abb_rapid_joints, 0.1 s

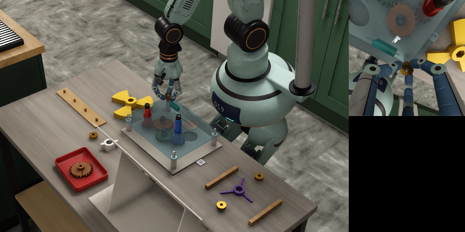R joints 13 -1 142 5 29 71, 256 -60 67, 0 0 -100, 3 -100 -1, 21, tips 0 -19 145, 17 5 145, -13 13 145. Torso joints 165. Base. Camera 1171 1030 1115, -51 -59 -63, -77 64 2
MoveAbsJ [12.6,-0.6,141.5,5.5,28.7,71.3], vmax, fine, tool0;
g_MoveTo 20.6;
Set_thumb [0.0,-18.6,145.0];
Set_index [17.4,5.0,145.0];
Set_middle [-13.0,12.7,145.2];
Set_torso [165.2];
Set_base [0.0,0.0,0.0];

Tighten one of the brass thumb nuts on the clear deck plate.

MoveAbsJ [12.2,-0.7,141.6,4.8,28.8,100.3], vmax, fine, tool0;
g_MoveTo 5.3;
Set_thumb [0.0,-4.8,139.0];
Set_index [-3.6,2.0,134.0];
Set_middle [0.0,-5.3,134.2];
Set_base [0.0,-0.1,0.0];
